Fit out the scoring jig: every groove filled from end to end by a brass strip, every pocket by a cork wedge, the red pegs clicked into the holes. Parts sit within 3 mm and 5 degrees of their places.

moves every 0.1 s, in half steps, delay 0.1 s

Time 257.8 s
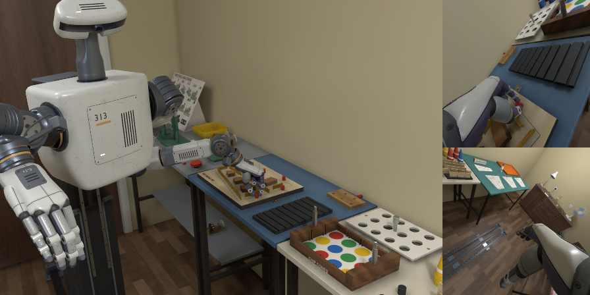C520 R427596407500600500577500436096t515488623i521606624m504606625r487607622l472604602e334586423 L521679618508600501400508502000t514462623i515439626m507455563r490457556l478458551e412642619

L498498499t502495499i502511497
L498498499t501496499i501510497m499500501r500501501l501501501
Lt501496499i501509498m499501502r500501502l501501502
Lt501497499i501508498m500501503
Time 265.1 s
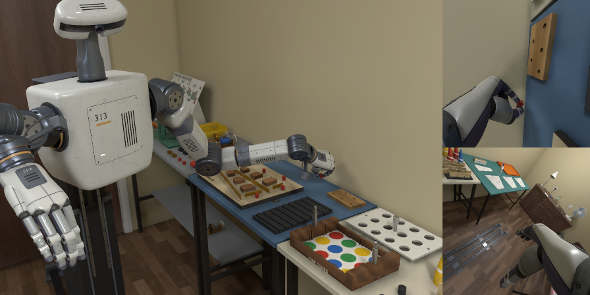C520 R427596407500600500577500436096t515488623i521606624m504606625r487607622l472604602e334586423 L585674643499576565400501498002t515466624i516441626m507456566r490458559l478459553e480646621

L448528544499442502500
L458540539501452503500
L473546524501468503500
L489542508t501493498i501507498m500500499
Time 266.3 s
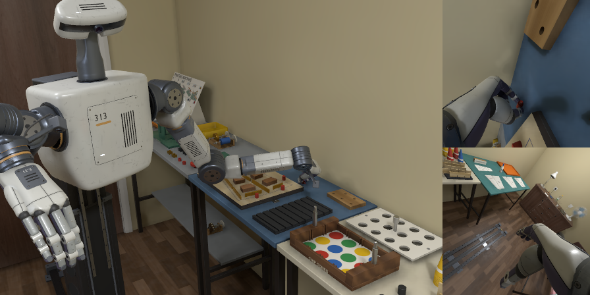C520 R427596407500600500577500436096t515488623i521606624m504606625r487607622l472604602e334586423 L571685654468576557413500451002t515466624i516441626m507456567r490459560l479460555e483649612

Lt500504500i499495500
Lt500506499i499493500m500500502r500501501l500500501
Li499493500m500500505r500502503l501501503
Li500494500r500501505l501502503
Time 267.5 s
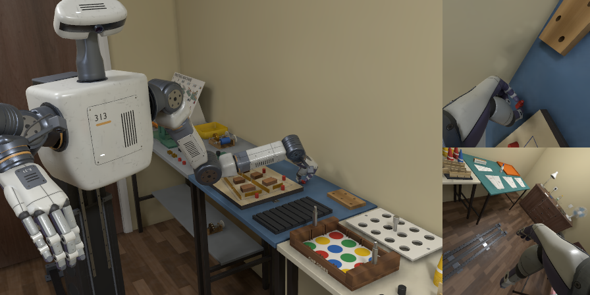C520 R427596407500600500577500436096t515488623i521606624m504606625r487607622l472604602e334586423 L571685655482593533412500452004t515466623i516438624m506456571r490459563l479461557e477650614

L494498511445500467500m500500497l500499498
L493500512444500469500t500502501i500498501m500500497r500499497
L493502512444500469500t500501501i500499501
L494504511445500467500r500499500
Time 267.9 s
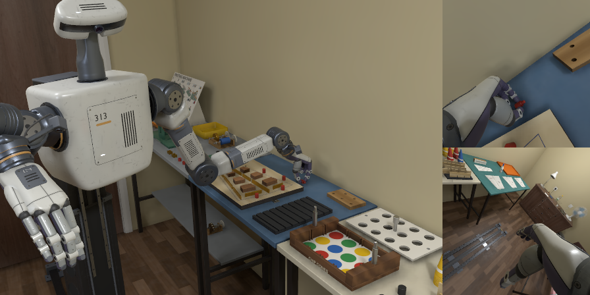C520 R427596407500600500577500436096t515488623i521606624m504606625r487607622l472604602e334586423 L570685656504600492412500452003t515466623i516439624m506456568r490459560l479460554e473651615

L495506509447502468500m500500501
L495508509447502471500i500502500r500500501l500500501
L496510507451500473500t499506501i499497500m500500507r500501506l500501505
L498510504461500479500t499507501
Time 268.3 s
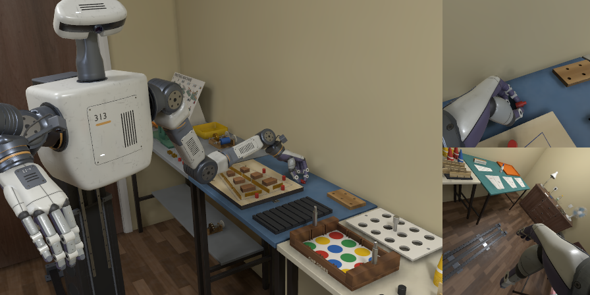C520 R426596407500600500577500436096t515488623i521606624m504606625r487607622l472604602e334586423 L570685656525585454412500453004t516466623i516438625m506457568r490458560l479460554e473651617

L499508502475500486500t499508502
L500506500488500493500i499498501
Lt498505501
hold
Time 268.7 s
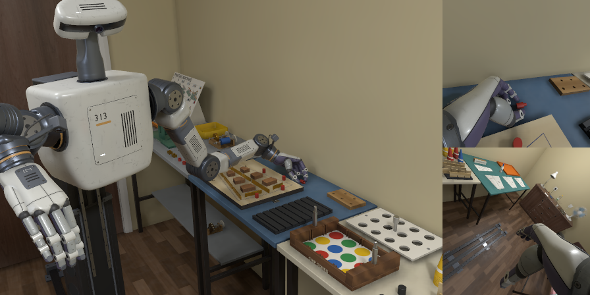C520 R427596407500600500577500436096t515488623i521606624m504606625r487607622l472604602e334586423 L570685657534571438412501452010t517471625i515435625m507457574r490459566l478461559e475649618

Lt497503500
Lt497500500i500501500
Lt498494500i500505500
Lt499494500i501506500
Lt499493500i501506500
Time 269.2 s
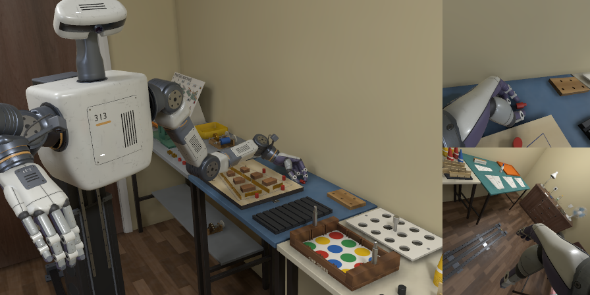C520 R427596407500600500577500436096t515488623i521606624m504606625r487607622l472604602e334586423 L569685657535570438412501452009t516472625i515437626m507457574r490459566l478461559e475649618

Lt499493499i501506500
Lt498494499i500506500
Lt498497499i500503499
Lt499493498i501507497m500500499r500500499l501500499
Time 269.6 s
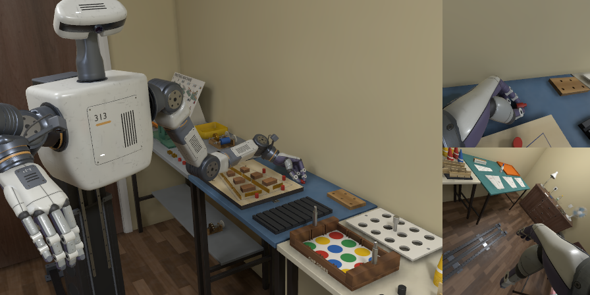C520 R427596407500600500577500436096t515488623i521606624m504606625r487607622l472604602e334586423 L570685657535570438412501452003t516467625i516442627m507457574r490459566l478461559e475649618

Lt499491497i501508496m500500497r500500497l501500497
Lt499490497
L502504496i501508498m500500497r500500497
L502488496499504502500m500500497r500500497l500500498
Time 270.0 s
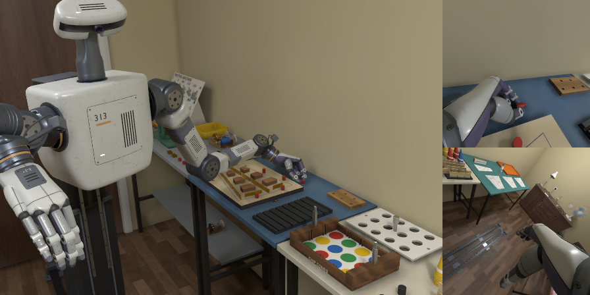C520 R427596407500600500577500436096t515488623i521606624m504606625r487607622l472604602e334586423 L569685657535570438412501452002t517467625i516443625m507456571r490459563l479461556e475649618

L504460497501506503500
L489442512514506508500t500493498i501508497m500500497r500500497l500500498
L462440527532502517500t501493499i501507498m500500497r500499498l500499498
L442454539546500523500t501493498
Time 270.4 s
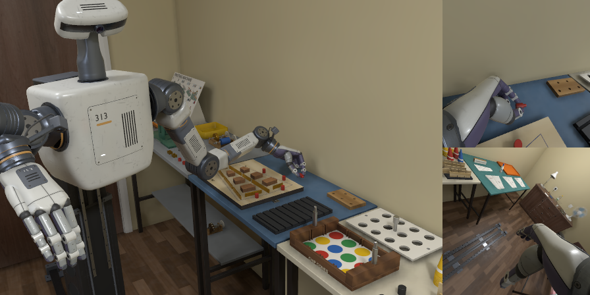C520 R427596407500600500577500436096t515488623i521606624m504606625r487607622l472604602e334586423 L568677659529576442411500455002t515466625i516443626m507456568r490459560l479461554e474649620

L435470544553500527500t501491498i501508498r499499499l500499499
L433484547554498530500i501509497m500499498r499499498l500499499
L435490547554498530500t501492498
L434494548554498530500
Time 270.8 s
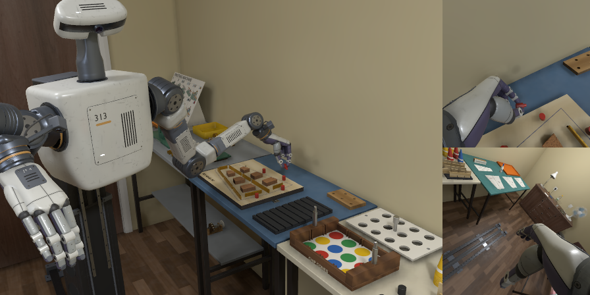C520 R427596407500600500577500436096t515488623i521606624m504606625r487607622l472604602e334586423 L553672670512596477411500453002t515466625i516443626m507456566r490458558l478459553e462648626

L435496547554498530500t502491497
L435500547554500530500
L433502547554500530500
L435508547553498532500t501492498i501507498
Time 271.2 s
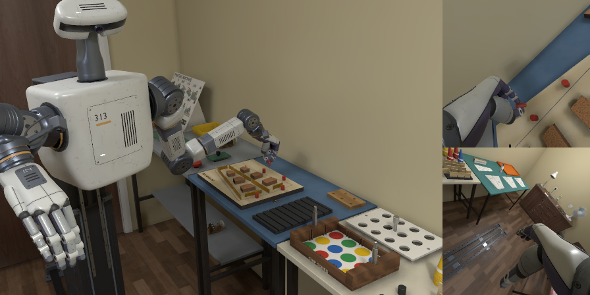C520 R427596407500600500577500436096t515488623i521606624m504606625r487607622l472604602e334586423 L538671682491598517412500453002t516466625i516443626m507455565r490458558l478459552e450646630

L435512547553498532500t500494499i501505499m500501501r500500501l501500501
L439516544551498528500i501505498m500501502r500500502
L444520540547498526500i501506498l500501502
L458526530535500519500m500500502r500501501
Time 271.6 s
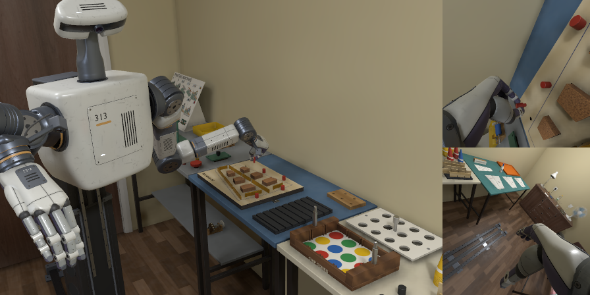C520 R427596407500600500577500436096t515488623i521606624m504606625r487607622l472604602e334586423 L526673692473583548412500452002t516466625i516442626m507456566r490458559l479459553e440645631

L477532517518500512500
L492526507507500504500
hold
hold
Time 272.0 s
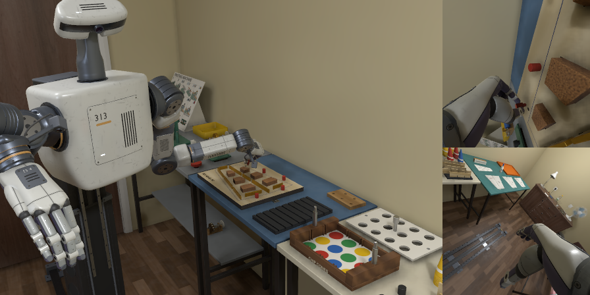C520 R427596407500600500577500436096t515488623i521606624m504606625r487607622l472604602e334586423 L519678697466571562413500452002t516466625i516442626m507456568r490459560l478460554e437646629

hold
Lt501495498r500500501
Lt501497499i501503499
Lt500501500i500499500r500500499
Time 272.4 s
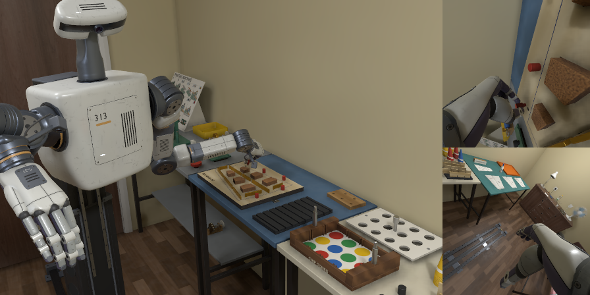C520 R427596407500600500577500436096t515488623i521606624m504606625r487607622l472604602e334586423 L519678697466571562413500452002t516467625i516442626m507456568r490459560l478460554e437646629

Lt500502500i500497500r500500499
Lt500504500i499496500
Lt500507500i499492500m500500502r500500502l500500501
Lt499504500i499494500m500501503l500500502
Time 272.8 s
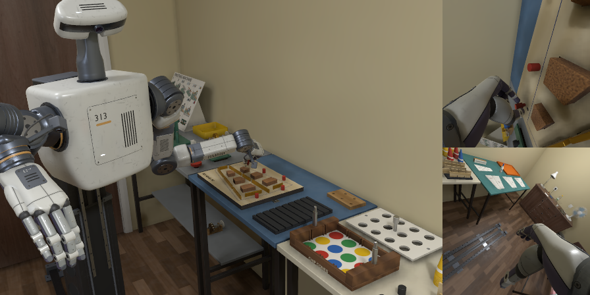C520 R427596407500600500577500436096t515488623i521606624m504606625r487607622l472604602e334586423 L519678697466571562413500451007t516469625i516439626m507456568r490459560l478460554e437646629

Lm500501504l500500503
Li500500499m500501503r500500502l501500502
L499498502495500497500t500499500r500500502l501500502
L498496504485500490500m499500502r500500502
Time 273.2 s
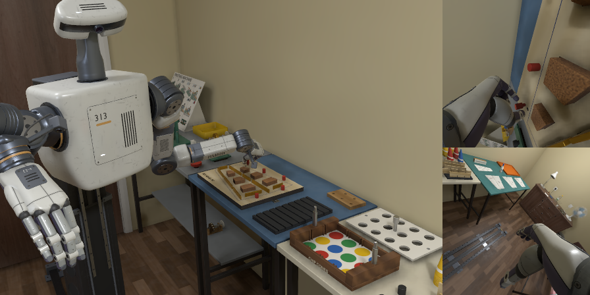C520 R427596407500600500577500436096t515488623i521606624m504606625r487607622l472604602e334586423 L519678697466571561413500451012t515473625i515435625m507457572r490459562l478460557e437646629

L496492507473500483500r500500502l500500501
L493490508462500474500r500500502l500500501
L493488508453500469500
L491492509451502468500r500501501
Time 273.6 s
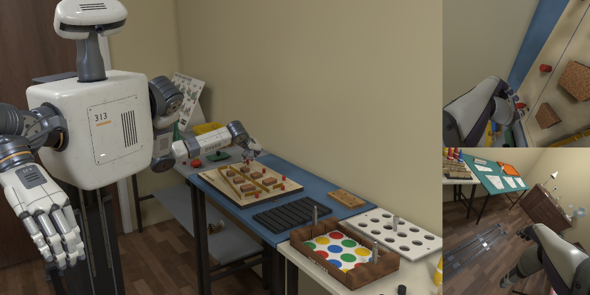C520 R427596407500600500577500436096t515488623i521606624m504606625r487607622l472604602e334586423 L519677697478587543413502451011t515472625i515435625m506457574r490459565l478460559e435644631

L494494511454502468500r500501501l501501501
L492496510456502471500
L496496507463502475500
L497498505474500481500
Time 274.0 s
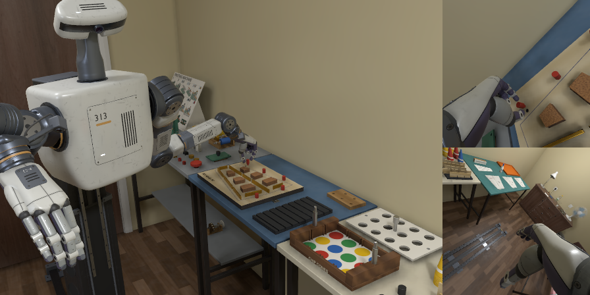C520 R427596407500600500577500436096t515488623i521606624m504606625r487607622l472604602e334586423 L518676698496599515413504451011t515472625i515435625m506457574r490460566l479461560e432640634

L499500502485500490500
hold
hold
Lt500497500i500499501
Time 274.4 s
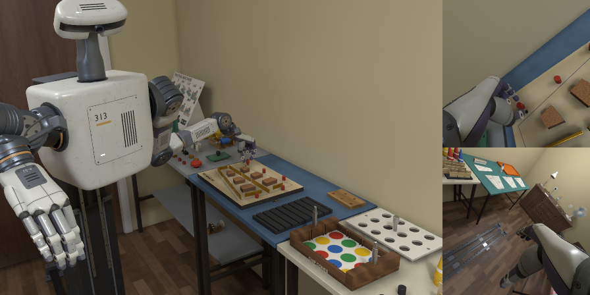C520 R427596407500600500577500436096t515488623i521606624m504606625r487607622l472604602e334586423 L518676698505600502413505451011t515472625i515435625m506457574r490460566l479461560e431640635

Lt500494500i500503501
L501500498t500494499i500504500
Lt500494500i501507500
L498498499t500495500i501507500
L490496492
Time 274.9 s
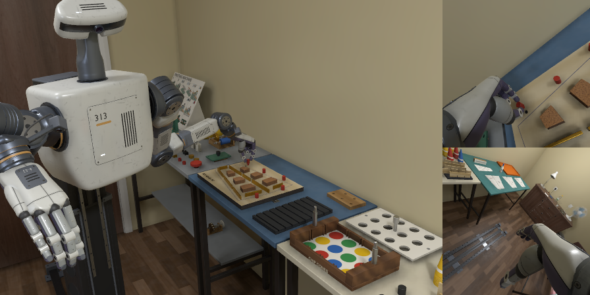C520 R427596407500600500577500436096t515488623i521606624m504606625r487607622l472604602e334586423 L518676698505600502413505451003t515466624i516438626m506457574r490460566l479461560e431640635

L483492486t500497498i500504498
L485494490t501493497i501507497m500500498r500500497l500500498
Lt501492497m500500497
Lt501490498i501508498r500500497l501500497
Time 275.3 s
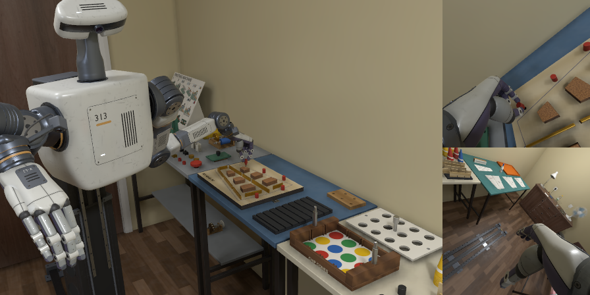C520 R427596407500600500577500436096t515488623i521606624m504606625r487607622l472604602e334586423 L516675696505600503413505451002t515466625i516440626m506457574r490460566l479461560e429640634

Lm500500497r500500497l501499497
Lm500500497r500500497
L500504500
L498506499498500499500t500492497m500500497r500499497l500500498
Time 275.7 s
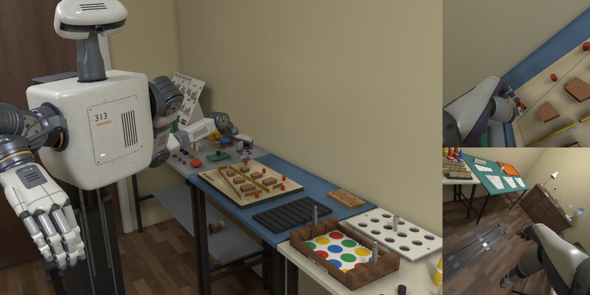C520 R427596408500600500577500436096t515488623i521606624m504606625r487607622l472604602e334586423 L516675696505600503413505451001t515465625i516440626m506457570r490460561l479460556e429640634

L500508500
L500506500m500500497l500500498
L500504500
L500504500t501492498m500499498r500499499l500499499
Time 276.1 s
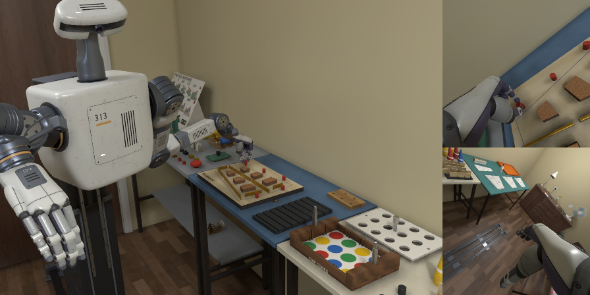C520 R427596407500600500577500436096t515488623i521606624m504606625r487607622l472604602e334586423 L516676696505600502413505451001t515465624i516440626m506456567r490459559l479460554e429640634

L500504500
hold
hold
L500504500t503483494i503516494m500500501
